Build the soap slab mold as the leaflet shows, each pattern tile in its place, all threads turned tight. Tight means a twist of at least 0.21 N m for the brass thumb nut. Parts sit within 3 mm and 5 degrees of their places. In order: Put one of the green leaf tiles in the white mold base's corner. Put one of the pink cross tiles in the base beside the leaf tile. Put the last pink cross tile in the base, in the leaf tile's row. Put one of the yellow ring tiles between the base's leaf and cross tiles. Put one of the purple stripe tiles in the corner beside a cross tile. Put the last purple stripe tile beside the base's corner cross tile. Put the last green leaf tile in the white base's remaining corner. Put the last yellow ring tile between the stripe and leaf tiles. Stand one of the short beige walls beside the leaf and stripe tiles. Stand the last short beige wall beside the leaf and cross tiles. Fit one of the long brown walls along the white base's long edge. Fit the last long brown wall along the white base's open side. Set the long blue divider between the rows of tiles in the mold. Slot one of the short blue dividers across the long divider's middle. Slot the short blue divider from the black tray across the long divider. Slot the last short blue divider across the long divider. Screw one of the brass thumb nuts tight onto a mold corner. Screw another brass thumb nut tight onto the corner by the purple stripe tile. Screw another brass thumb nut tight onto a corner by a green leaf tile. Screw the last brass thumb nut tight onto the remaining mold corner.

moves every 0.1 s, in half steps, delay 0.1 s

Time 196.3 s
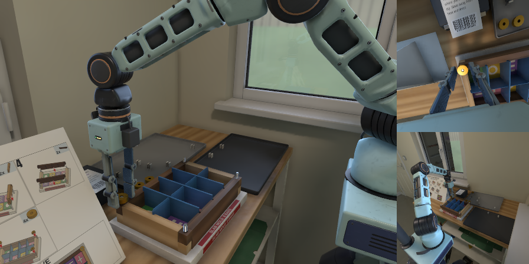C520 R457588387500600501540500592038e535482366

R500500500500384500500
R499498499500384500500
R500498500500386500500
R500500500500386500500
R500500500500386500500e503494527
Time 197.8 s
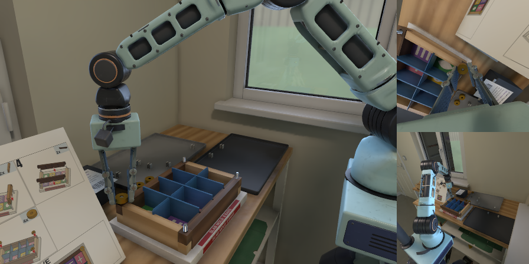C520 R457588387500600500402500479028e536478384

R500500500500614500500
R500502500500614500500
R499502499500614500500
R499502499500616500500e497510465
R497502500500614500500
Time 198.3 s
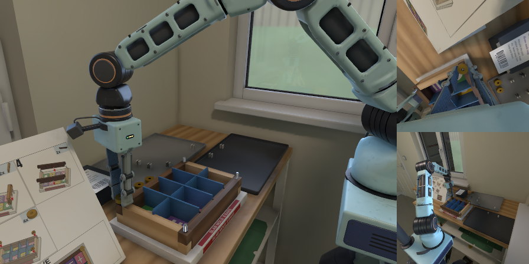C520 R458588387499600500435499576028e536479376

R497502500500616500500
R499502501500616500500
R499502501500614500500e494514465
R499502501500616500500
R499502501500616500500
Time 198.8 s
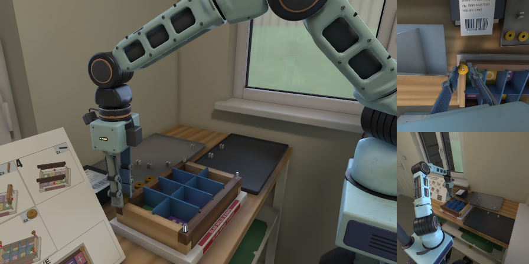C520 R458588387500600500537500593028e535481367

R497502503500616500500
R497502503501612499500
R500502503501616499500e494520465
R500502503500614500500
R500502503500616500500
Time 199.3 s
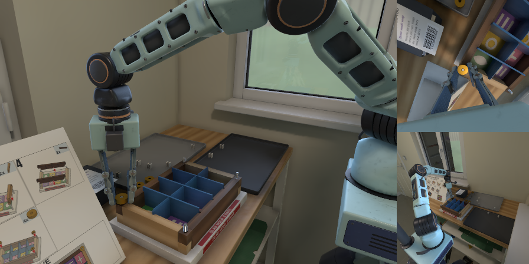C520 R457588387500600500600500510028e534485359

R500502503501596499500
R500502503501552499500
hold
hold
R500502503501500501510
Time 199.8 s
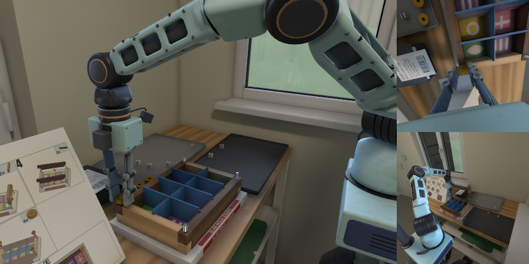C520 R457588387500600500589500455028e534488355

hold
hold
hold
R500500497500496500500
R501500499500460500500e499498504
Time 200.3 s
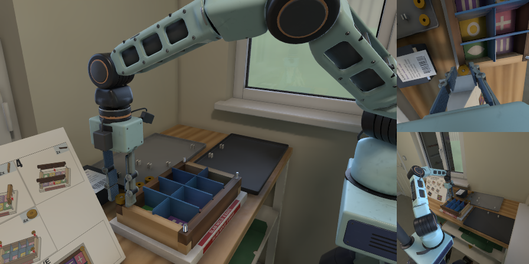C520 R457588387499600500589501455038e534488354

R500500500500414500500
R500500500500390500500
R500498500500386500500
R500498500500384500500
R500500500500386500500e503486527
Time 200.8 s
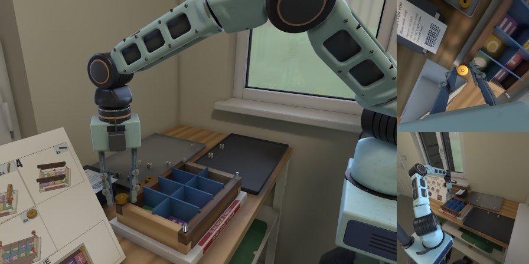C520 R457588387500600500592500539038e534485360

R500500500500386500500
R500500500500386500500
R499498501500384500500
R500500500499386501500e503490527
R500500500499384501500
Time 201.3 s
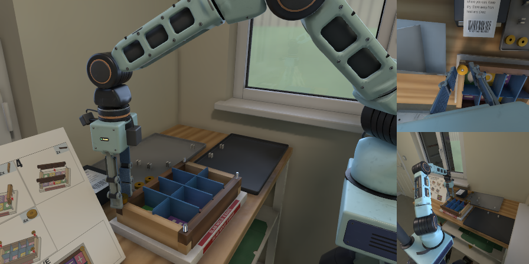C520 R457588387500600501508499600038e535481368

R500500500501386501500
R500498500501386501500
R501500499500386500500
R500500500500386500500
R499500501500386500500
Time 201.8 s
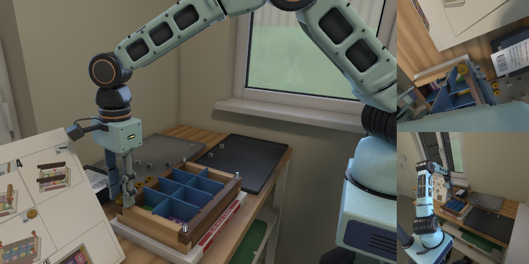C520 R458588387500600500415499553038e536479377

R500498500500386500500e501498525
R500500500500390500488
R501500499500424500500
R500500500500470500500
R500500500
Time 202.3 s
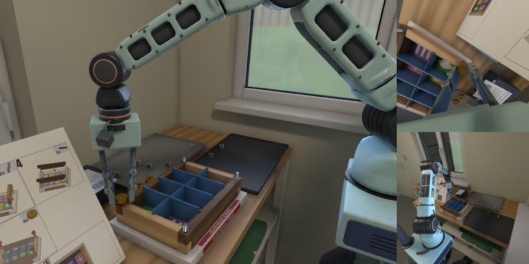C520 R457588387500600500405500469028e536478384

R500500500500504500500
R500500500500540500500
R500500500500584500500
R500500500500610500500
R500502500500614500500e498504463
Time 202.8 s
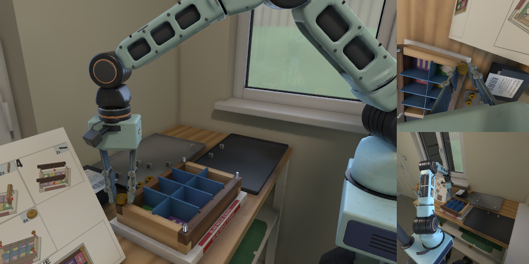C520 R458588387500600500400500510028e536478382

R499502499500614500500
R499502499500616500500
R499502499500616500500
R497502500500616500500
R497502500500614500500e495512466
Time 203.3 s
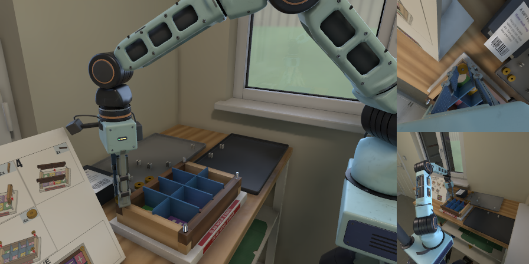C520 R458588387500600500463500593028e536479373

R497502500500614500500
R499502501500616500500
R499502501500616500500
R497502503501614499500e497518465
R497502503501616499500
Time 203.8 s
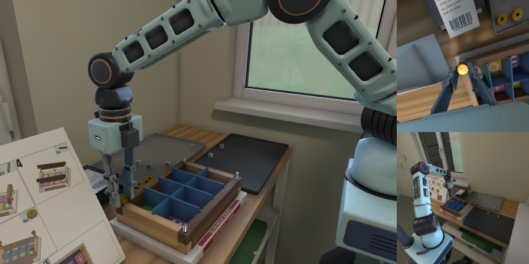C520 R458588387500600500565500576028e535482365

R499502504500614500500
R500502503500616500500
R500502503503614500500e497520465
R500504503503612500500
R500502503500576500500
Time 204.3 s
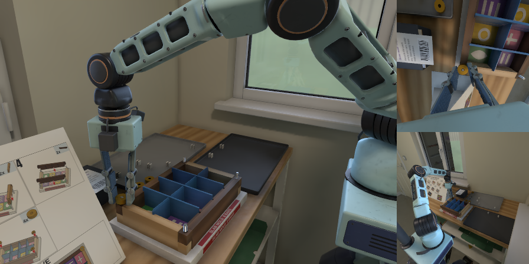C520 R457588387500600500598500478028e534487356

R500502503500530500500
hold
hold
R500502503501500499510
hold
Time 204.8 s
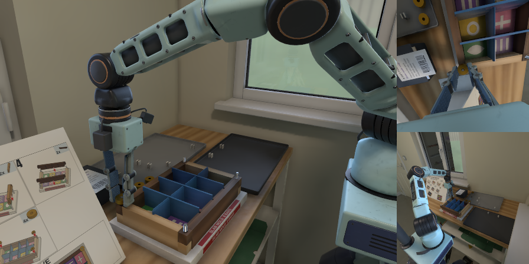C520 R457588387499600500589501455028e534489354

hold
hold
R501500499500480500500
R501500499500436500500
R500500500499400501500e503484521
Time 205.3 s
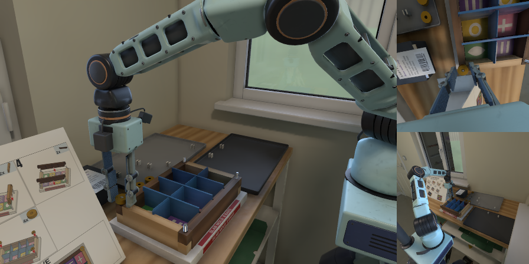C520 R458588387500600501594500467038e534489354

R499500501499388501500
R500500500500386500500
R500498500501384501500
R500498500500386500500
R500498500500384500500
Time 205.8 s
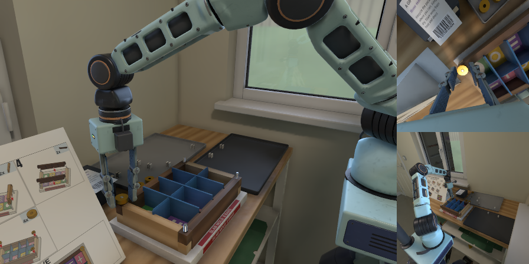C520 R458588387500600501575500566038e535484362

R499500501500384500500e503490527
R500500500500386500500
R499500499500384500500
R500498500500388500500
R500498500500386500500
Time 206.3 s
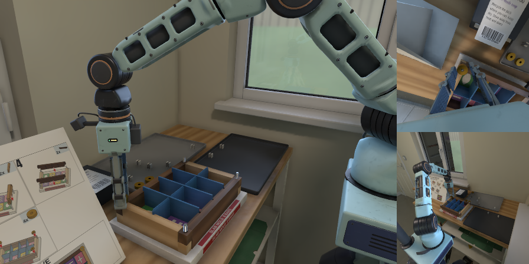C520 R457588387500600501475499597038e535481370

R500500500500386500500e503494527
R500500500500386500500
R500500500500386500500
R500500500499386501500
R500500500500384500500
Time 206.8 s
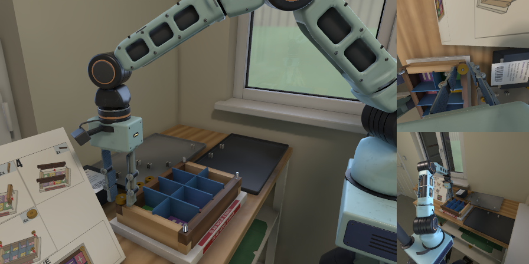C520 R457588387500600501403500523038e536479379

R500500500500404500488
R500500500500448500500e500498508
R500500500500484500500
hold
R501500499500516500500
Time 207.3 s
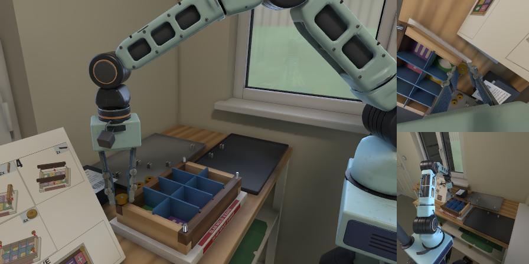C520 R457588388500600501405500467028e536478384

R501500499500556500500
R501500499500588500500
R500502497500598500500
R499502499499602499500
R499502499497600500500e498506469
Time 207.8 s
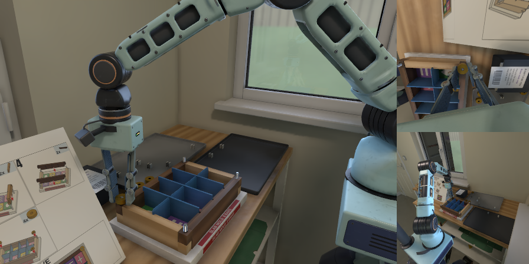C520 R458588388500600501405500532028e536478380

R499502499500598500500
R499502499501600501500
R497502500500600500500
R497500500500600500500
R497502500500600500500
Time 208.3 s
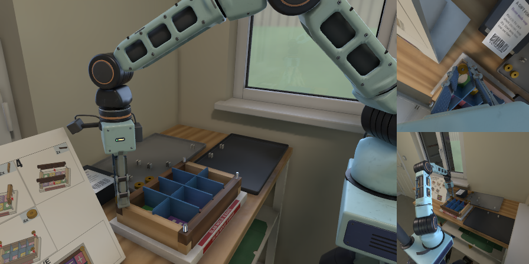C520 R458588387500600500470500595028e536480372

R499502501500600500500
R499502501500590500490
R499502501500562500490e497508476
R499502501500540500490
R499502501500534500500
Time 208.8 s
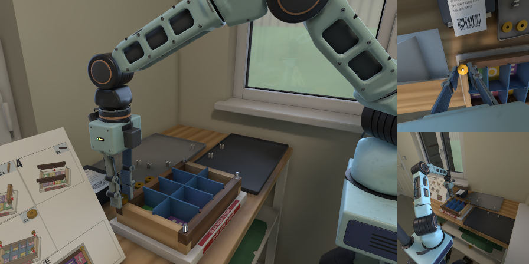C520 R458588387500600500545500590027e535482366

R499502501500534500500
R499502501500534500500
R499502501500534500500
R499502501500534500500
R500502503500530500500
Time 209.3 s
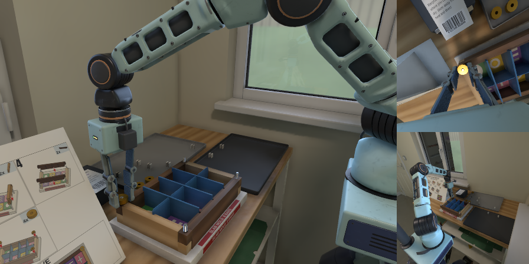C520 R458588387500600500569500572027e535483363

hold
R500502503500506500500
hold
hold
R499500501503518500500
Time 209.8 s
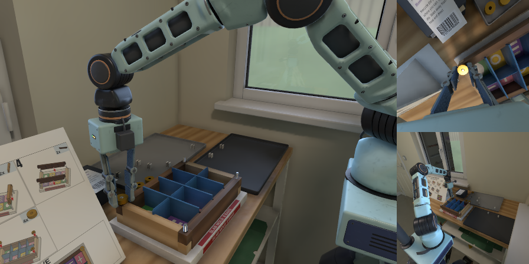C520 R457588387500600500576500565028e535483363

R500500503501534499500
R501500501500540500500
R501500501500538500500
R500500500500524500500
R500500500500510500500
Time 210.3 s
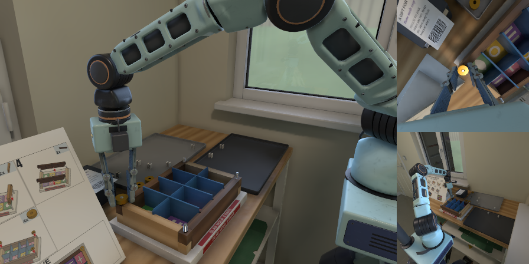C520 R457588387500600501591500541029e534485361

hold
hold
R501500499500500500510
hold
hold
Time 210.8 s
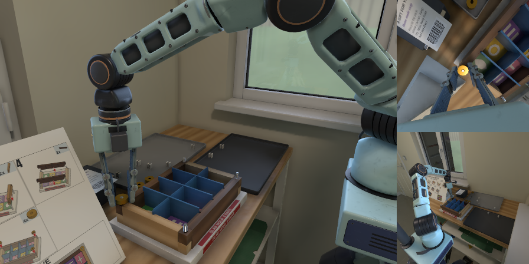C520 R457588387500600500592500538034e534485360

hold
hold
hold
R499478501
R500456506500494500500
R501452523500470500500
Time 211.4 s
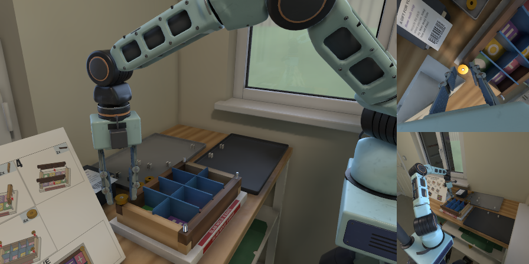C520 R457585387500600501592500539039e535484360

R501466541500442500500e503486532
R499490558499420499500e495494544
R501510568500406500497e489498554
R501520574499400501500e489500560
R501520571499400501500
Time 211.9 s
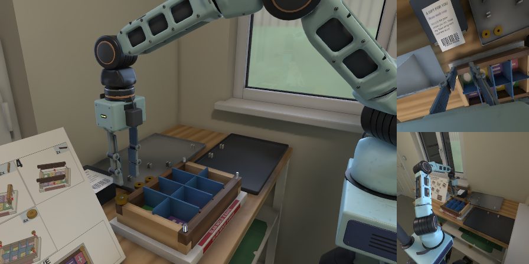C520 R458581401500600500548500588036e535481370

R501520571500400500500
R501520574500398500500
R501520574500398500500
R501522571501400501497
R500528562500406503500
